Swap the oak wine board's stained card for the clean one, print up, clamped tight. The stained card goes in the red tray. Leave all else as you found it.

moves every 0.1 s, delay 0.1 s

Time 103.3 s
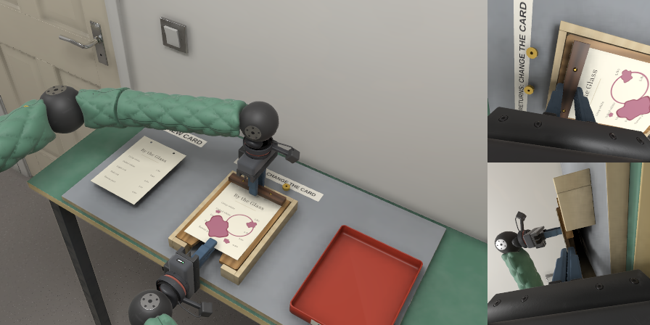C545 R482745437555505583497600496000e505743277 L508743475500600500445500417021e386704508

R498491500 L499485505
R499487500 L499486512
R499484500 L499483525e502491499
R499482500 L499479535e501487500
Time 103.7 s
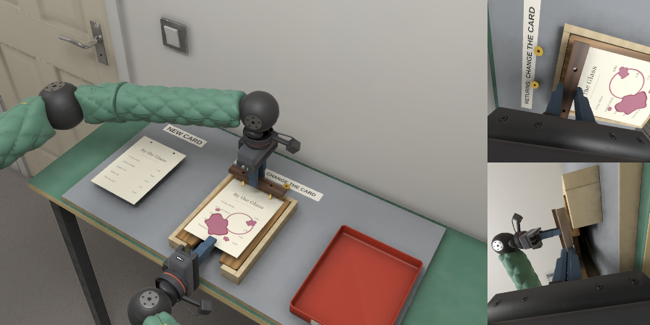C545 R482742437555505583497600496000e505742278 L508736477500600500445500417021e386701508

R498481500 L499478536
R498482500e504489503 L499484528
R498483500 L500489516
R499486500 L499494507
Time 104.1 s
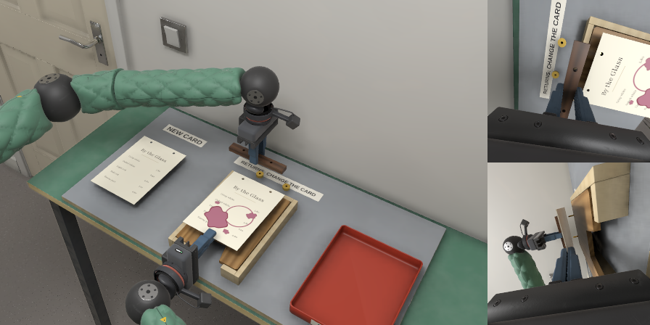C545 R482736437555505583497600496000e507738278 L508730489500600500445499417021e385696509

R499492500
R499495501
hold
hold
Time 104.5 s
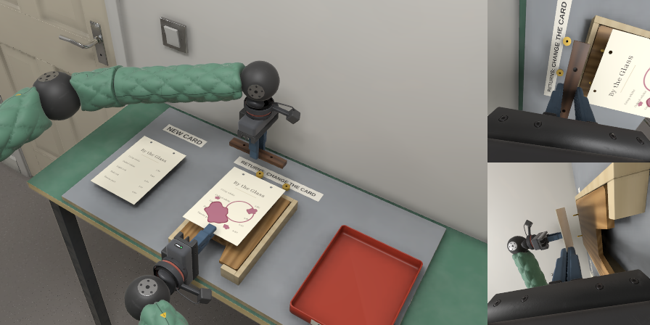C545 R482732437555505583497600496000e507735279 L509728492500600500445500417021e385695509

hold
hold
hold
L499499499
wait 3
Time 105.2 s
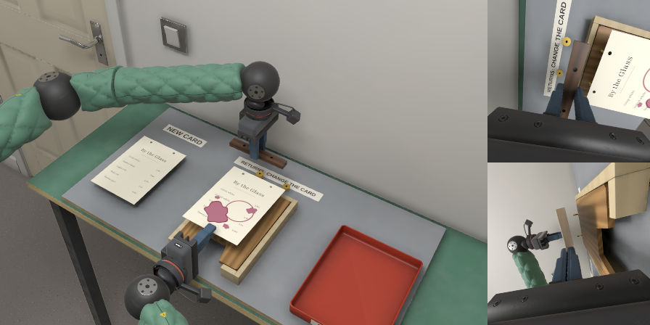C545 R482732437555505583497600496000e507735279 L509728492500600500445500417021e385695509

R502496498
R508493494
R521488486
R533485479
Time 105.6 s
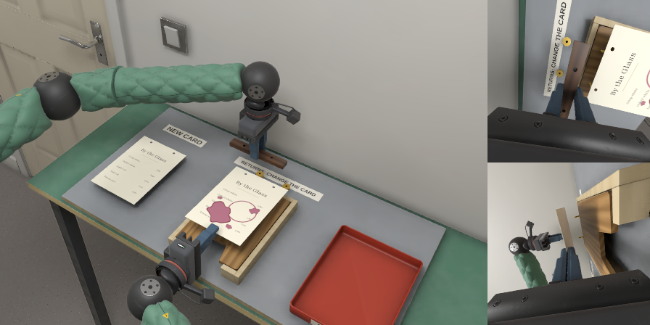C545 R485730435555505583497600496000e507734277 L509728492500600500445500417021e385695509

R542486473e495479456
R547491470e492479453
R548495470e490481454
R549497470 L498499501
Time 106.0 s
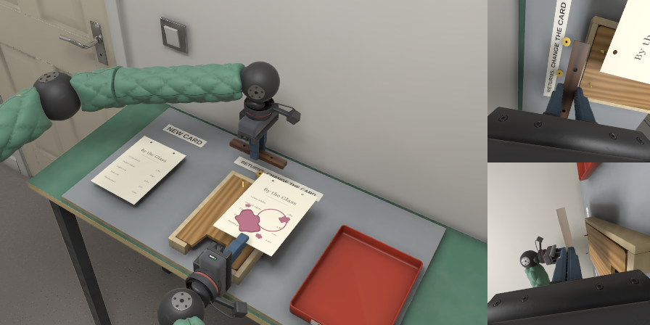C545 R500727426555505583497600496000e505726259 L509728492500600500445500417021e385695509

R549498471
R548499471
R549499470
R548499470499501500500e489487473
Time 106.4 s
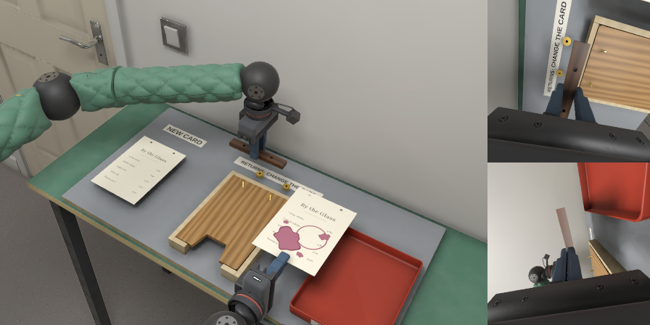C545 R523726412555505583497600496000e499720242 L509728492500600500445500417021e384695510

R549502469496501502500
R547504470494500504500
R540507474492500505500
R533507479492500505500
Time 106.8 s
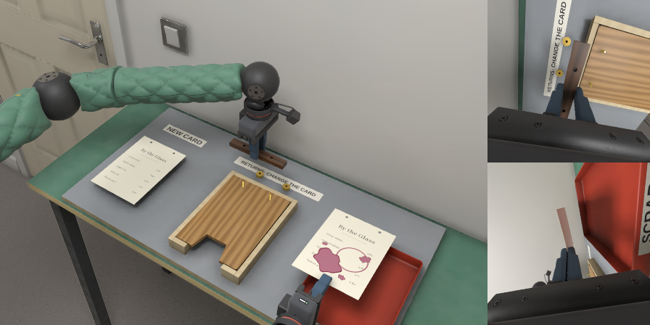C545 R543728399555512583493599490000e494713230 L509728492500600500445500417021e384695510

R519506488493500504500
R508503495495500503500
R500500499
L498498500
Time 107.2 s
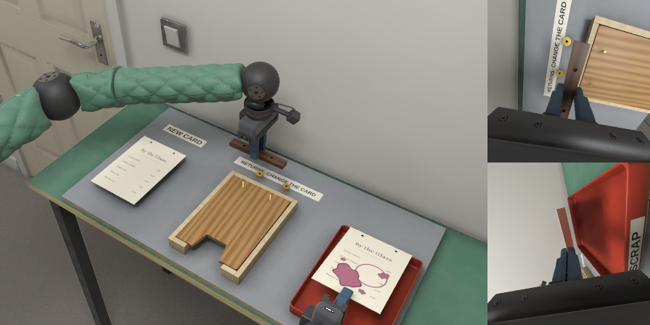C545 R551731395554522581488597481000e493707227 L509728492500600500445500417021e384695510

R498499500
hold
hold
R498500500
R498503501
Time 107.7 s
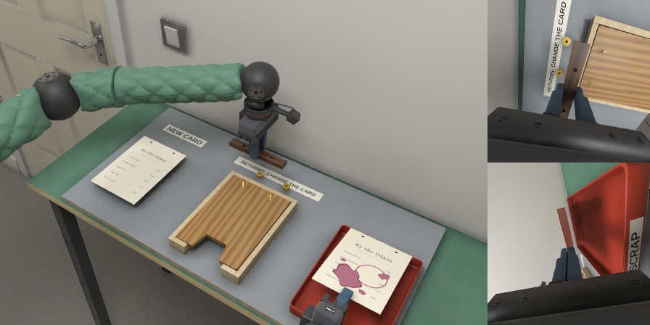C545 R551731394554523581488597481000e493707227 L509728492500600500445500417021e384695510

R499509501
R499514501
R499517500
R498517500
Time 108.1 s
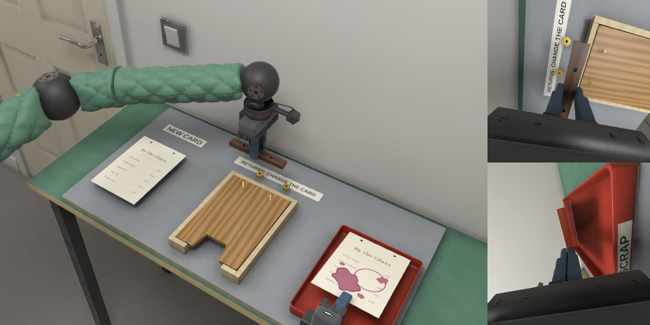C545 R550736395554523581487597481000e493709227 L508728492500600500445500417021e384695510

R498512500
R498506500
R499501500
R499499501500500500520
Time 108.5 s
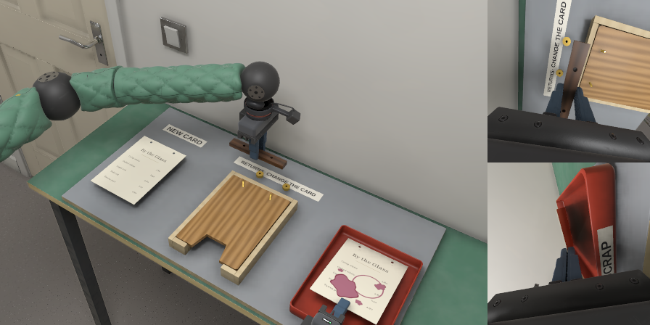C545 R550741395554523581487597481000e493712227 L509728492500600500445500417021e384695510

hold
hold
hold
hold
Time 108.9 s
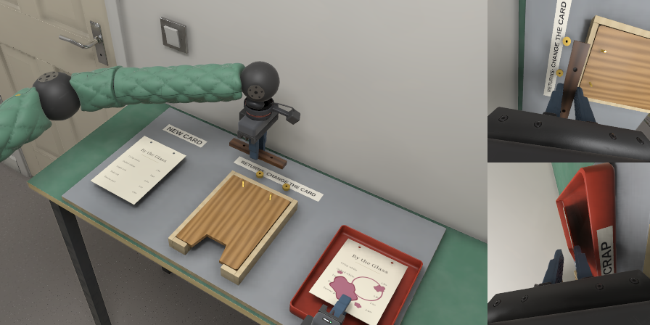C545 R551741395554523581487597481020e493712228 L508728492500600500445500417021e384695510

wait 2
R498499500498500501500
R499501500495500503500
R499504500491501506500
R499507501487500508500e510483514
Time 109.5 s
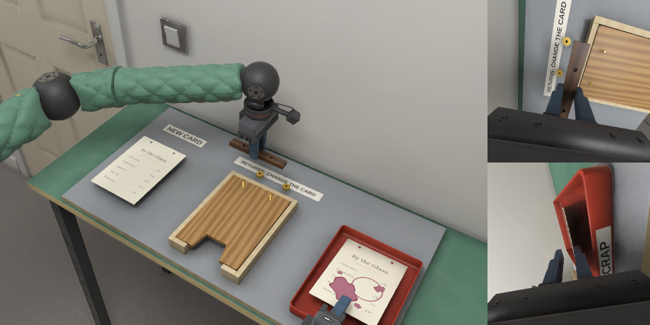C545 R551742395553528580485596477020e493710228 L508728492500600500445500417021e384695510

R499509501484500510500e512480518
R499509501484500511500e512481519
R499508500483500511500e513481522
R498508500483500511500e513482523 Le508502496
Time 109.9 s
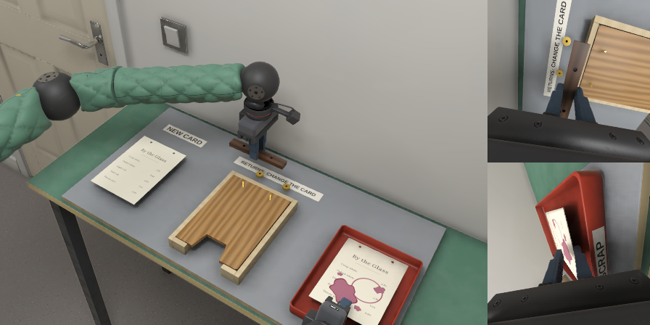C545 R551746395548551572472586458020e496702232 L509728492500600500445500417021e384695510

R496506498483500511500e512484523 Le508504496
R496502497484500510500e511485523 Le507501496
R495502496487500508500
R496500497492500506500
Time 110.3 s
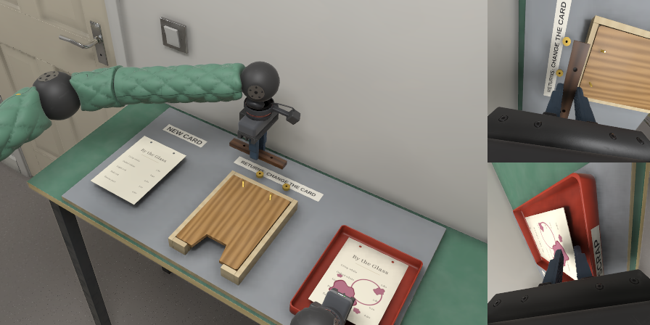C545 R550749394540570559461571442020e500695239 L509728492500600500445500417021e384695510

R498498499496500503500
R499499499498500501500
hold
hold
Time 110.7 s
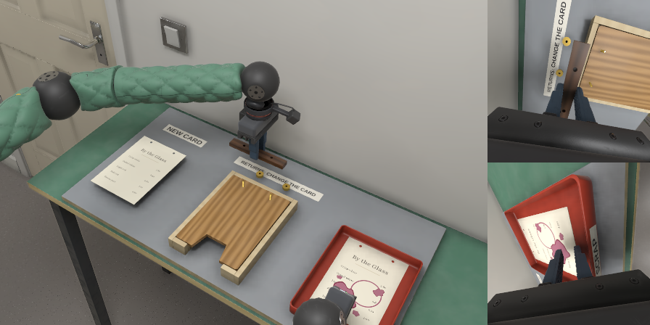C545 R550749393535577554458564436020e501693241 L509728492500600500445500417021e384695510

hold
R496492498
R494484494
R490470487
R486461483500500500493
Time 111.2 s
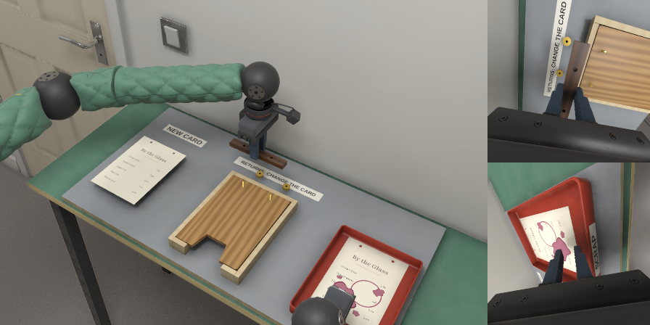C545 R549747392536577554458564436020e501692240 L509728492500600500445500417021e384695510

R483465488
R480478498501500499500
R471490512503500498500e504496509
R461496522505500497500
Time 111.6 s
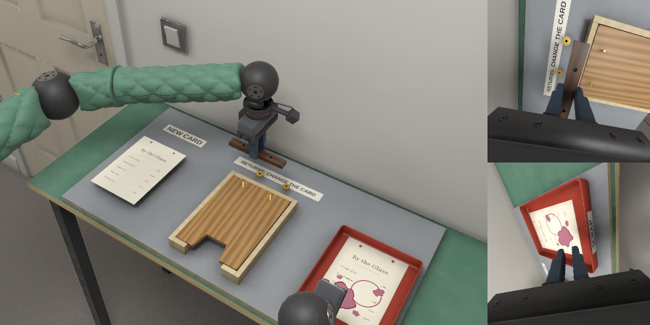C545 R542734388536576554458565437013e498690234 L508728492500600500445500417021e384695510

R452497530506500496500
R448498532506500496500
R447498531506500496500
R446498531506500496500e515504533
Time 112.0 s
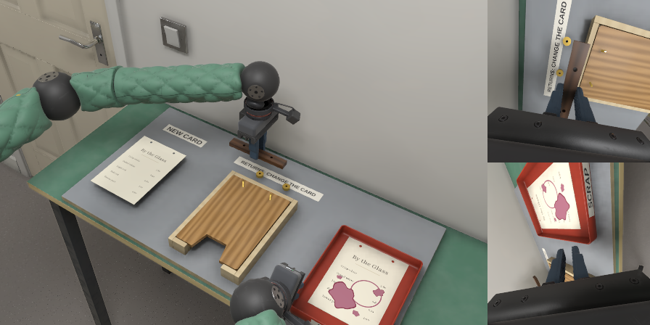C545 R526734399540570559461571442013e500690240 L508728492500600500445500417021e384695510

R447498531506500496500e515503538
R447498532506499496500
R448499531505499497500
R449496532506500496500
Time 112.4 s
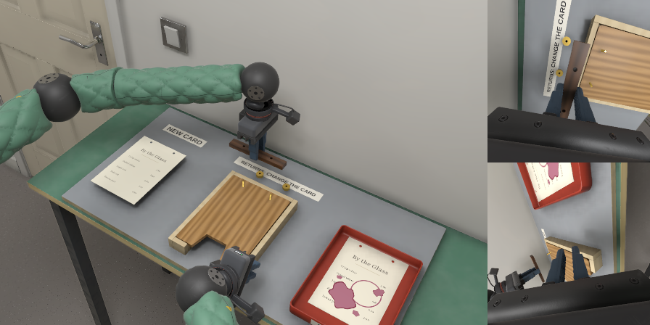C545 R502734413544562565466579449013e506692253 L508729492500600500445500417021e385696509

R447498531506500496500
R447498531506500496500e514512556
R448498531506500496500e511510560
R448498531506500496500
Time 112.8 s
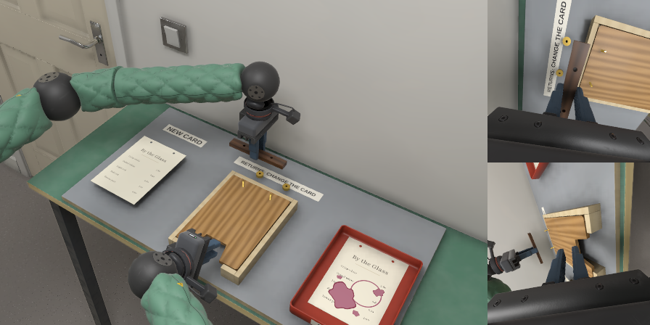C545 R481733426547554570470584455013e512695273 L509728492500600500445500417021e385696509

R448500531506500496500
R448496532506500496500e502513569
R448498531506500496500e498513570
R447498530506500496500e495514569
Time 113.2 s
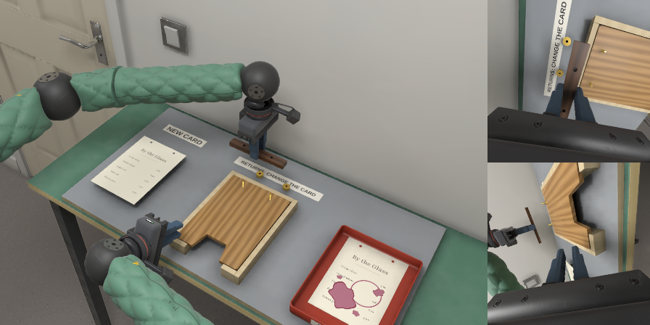C545 R463733438549546574474589462013e515700300 L509728492500600500445500417021e385695509

R446499531506500496500e490517572
R448497530506500496500e486515569
R446499531506500496500e482515571
R448498530506500496500e478513567
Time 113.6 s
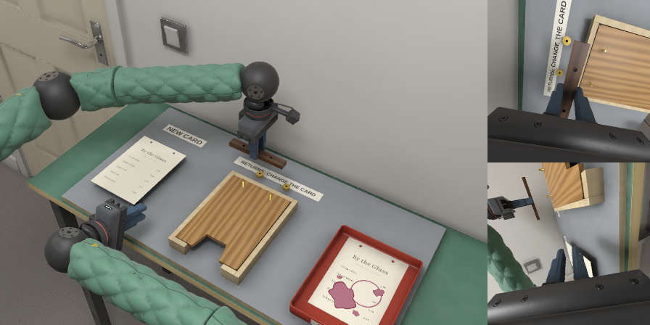C545 R442733450552537577479593469013e511705331 L508728492500600500445500417021e384695509

R447501530506500496500e474515566
R450503529506500496500e472515560
R455513525505500497500e473517551
R463521520504500497500
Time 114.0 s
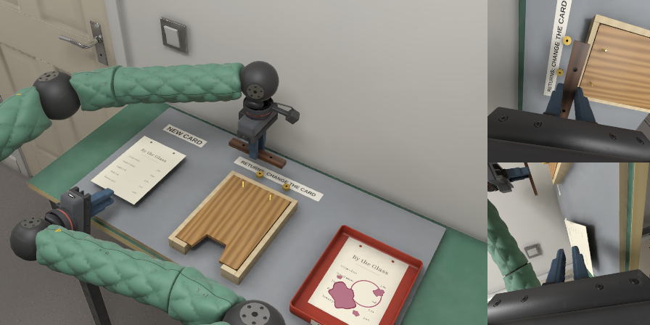C545 R421734463554528580485596477013e500709359 L508728492500600500445500417021e384695509

R478525511503500498500
R490524504
R497517500
R499508499
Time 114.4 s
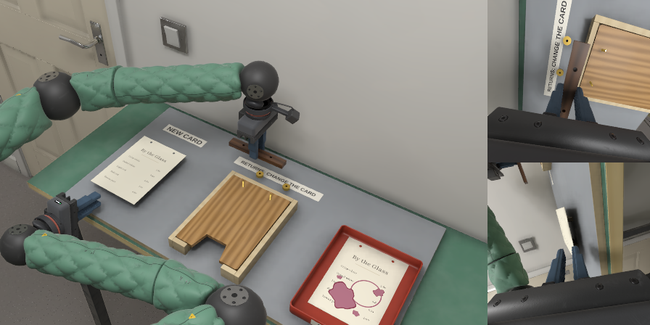C545 R411744470555523581487597481013e492717372 L508728492500600500445500417021e385695509

R499501499
hold
hold
hold
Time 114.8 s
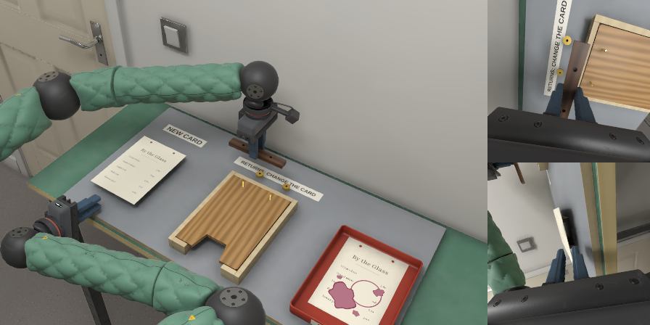C545 R410746470554523581487597481013e492719372 L508728492500600500445500417021e385695509

hold
hold
R501499498
R501499497
R501499497
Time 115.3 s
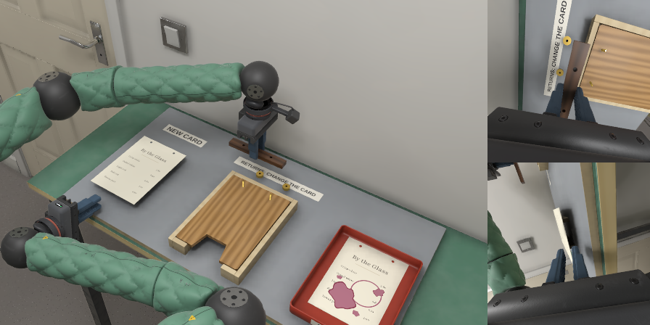C545 R411746470554523581487597481013e492719372 L508728492500600500445500417021e385695509

hold
hold
R501499501
R504500505
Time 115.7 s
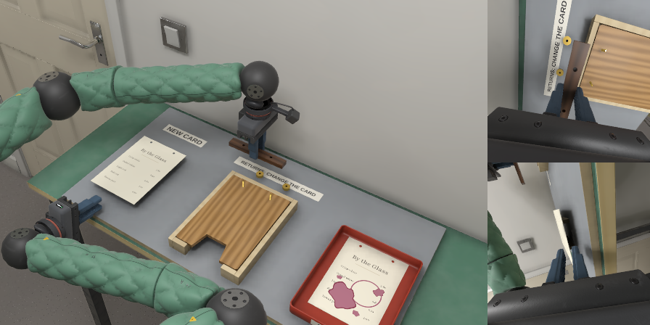C545 R411746469554523581487597481013e492719371 L508728492500600500445500417021e385695509

R508501511e504497495
R511502516
R511501517
R510501515
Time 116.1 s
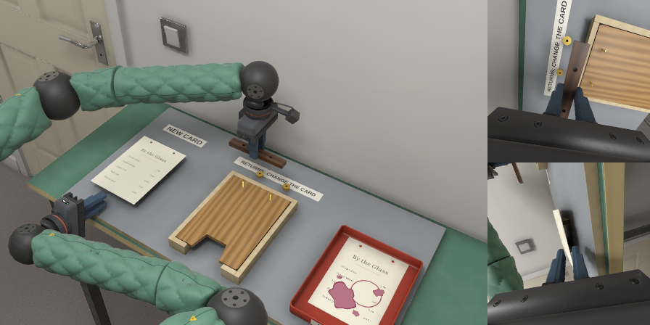C545 R414747474554523581487597481013e493717371 L508728492500600500445500417021e385695509

R509500513
R508500511
R506498507501499499500
R503497504502499499500
